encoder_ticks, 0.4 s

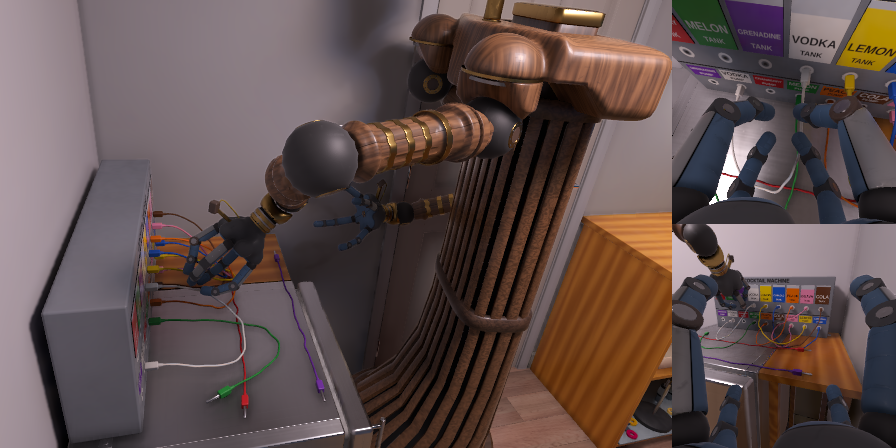R joints 5 -59 10 125 134 -52 3, 318 -181 155, 88 45 17, 44 -59 -68, 195, tips 0 -110 179, 109 0 179, 0 109 179, -109 0 179. L joints 42 94 -125 129 25 -86 -98, 665 242 177, 70 28 -66, 70 -48 54, 38, tips 0 29 179, 29 0 179, 0 -29 179, -29 0 179. Torso joints 445. Base. Camera 486 1170 810, -11 -88 -45, -99 7 10
2105,1376,2158,3473,3574,1457,2086,195,0,-110,179,109,0,179,0,109,179,-109,0,179,2529,3115,624,3518,2332,1066,929,38,0,29,179,29,0,179,0,-29,179,-29,0,179,445,0,0,2048

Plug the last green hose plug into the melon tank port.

2105,1376,2158,3473,3574,1458,2086,195,0,-110,179,109,0,179,0,109,179,-109,0,179,2572,3066,608,3551,2372,934,1036,62,0,41,179,41,0,179,0,-41,179,-40,0,179,445,0,0,2048
